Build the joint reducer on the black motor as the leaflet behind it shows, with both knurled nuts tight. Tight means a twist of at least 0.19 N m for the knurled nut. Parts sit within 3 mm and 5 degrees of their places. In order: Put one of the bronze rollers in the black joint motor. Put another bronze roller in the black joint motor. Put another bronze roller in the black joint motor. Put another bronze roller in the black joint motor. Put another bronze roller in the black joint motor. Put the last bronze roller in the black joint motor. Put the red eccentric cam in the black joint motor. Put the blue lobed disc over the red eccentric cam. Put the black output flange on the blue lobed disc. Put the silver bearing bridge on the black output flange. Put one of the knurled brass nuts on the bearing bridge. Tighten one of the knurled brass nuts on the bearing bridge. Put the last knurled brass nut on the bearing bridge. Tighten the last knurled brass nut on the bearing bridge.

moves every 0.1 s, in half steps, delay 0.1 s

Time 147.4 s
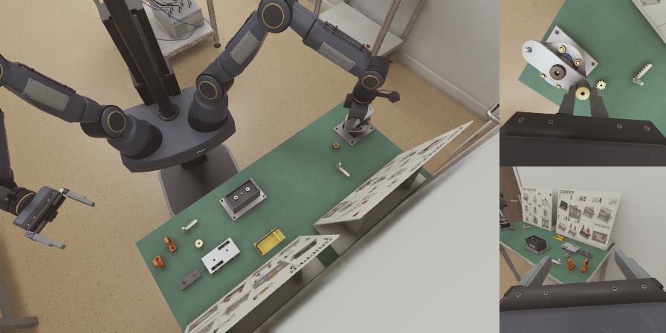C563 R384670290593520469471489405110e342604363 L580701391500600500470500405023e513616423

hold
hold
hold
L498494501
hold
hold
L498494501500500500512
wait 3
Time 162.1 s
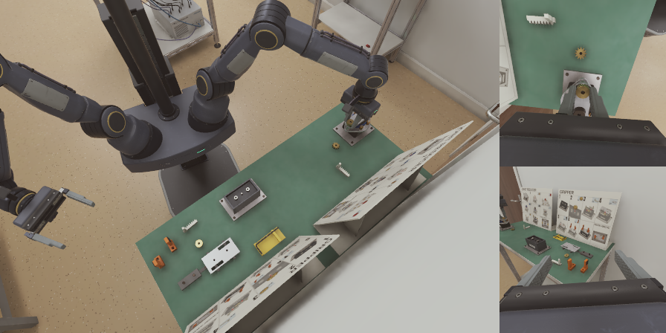C563 R384670290593520469471489405110e342604363 L580701391500600500443500582023e508615405

L496498501500612500500
L496498501501612502500
L496498501501614502500
L496498501501612502500
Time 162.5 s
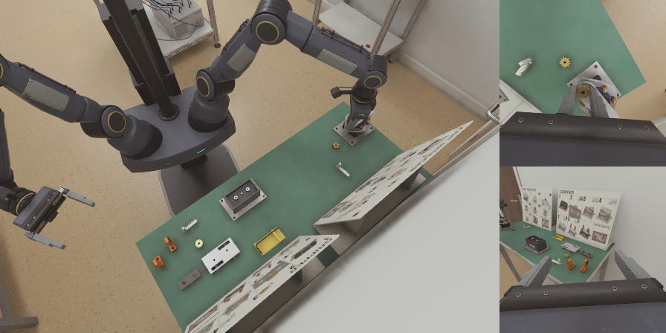C563 R384670290593520469471489405110e342604363 L580701391501600500520500598023e509614410

L496498501500614500500
L496498501500614500500
L497498503500614500500
L497498503500612500500
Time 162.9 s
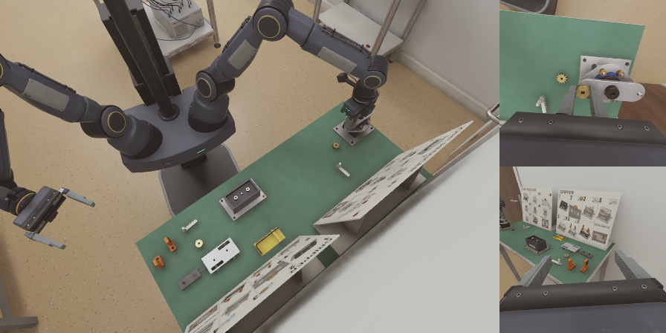C563 R384670290593520469471489405110e342604363 L580701390500600500585500553023e510615414

L497498503500612500500
L497498503500614500500
L497498503500614500500
L497498503500612500500
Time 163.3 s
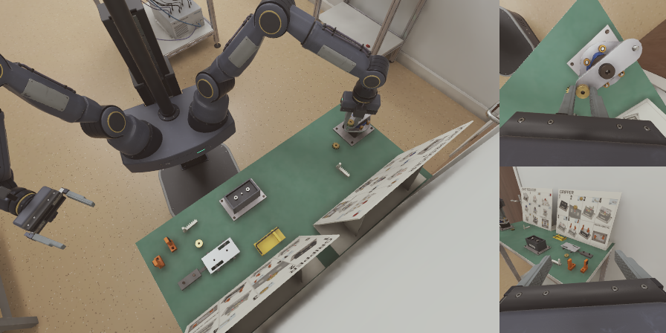C563 R384670290593520469470489405110e342604363 L580701390500600500597500475023e511615417

L498498501500612500500
L498498501500612500500
L498498501500614500500
L498496501500614500500
